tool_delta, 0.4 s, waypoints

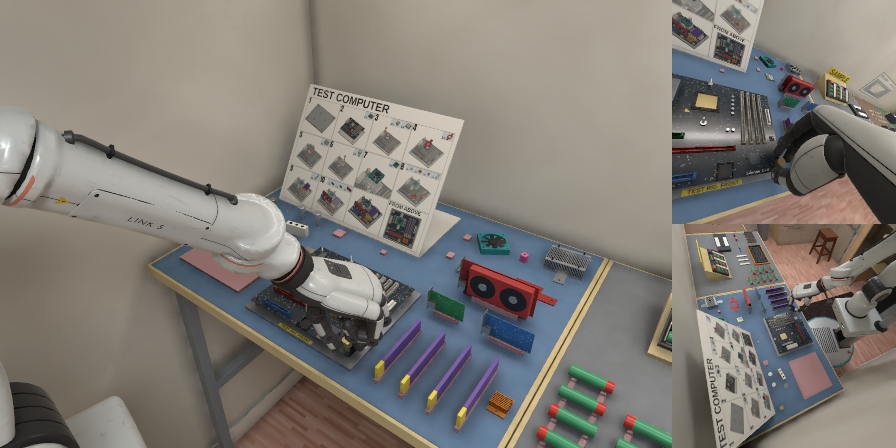R -6 618 580, 0 100 0, 96 0 28, 18, tips 21 47 177, 34 85 178, 9 86 178, -14 57 94, -30 55 85. Base. Camera 667, -2 56 83, 100 4 0

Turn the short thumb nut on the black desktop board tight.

R500500500500500511489t500501500i500492500m500490500r500500500l500500500 B500500500
